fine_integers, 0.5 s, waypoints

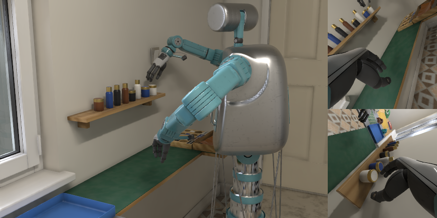R 500 -299 395, 41 -11 -91, 27 96 0, 60, tips 15 10 124, 21 84 125, 4 85 125. L 344 199 143, 15 -21 -97, -56 79 -26, 26, tips 15 -27 124, 21 -67 125, 4 -68 125. Base. Camera -33 1699 678, 23 -95 -21, -97 -23 -1
49997,-29901,39542,3625,26829,-797,5980,1490,986,12396,2096,8433,12507,397,8500,12522,34368,19884,14271,-9275,28922,-3774,2589,1520,-2651,12384,2076,-6708,12497,426,-6772,12528,0,0,0

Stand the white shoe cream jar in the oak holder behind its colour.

49697,-27911,39496,11608,25190,-2306,5448,1497,1170,12402,2097,8159,12507,398,8183,12526,34371,19871,14247,-9276,28921,-3776,2630,1512,-2635,12386,2076,-6742,12534,430,-6725,12530,-10,-19,0
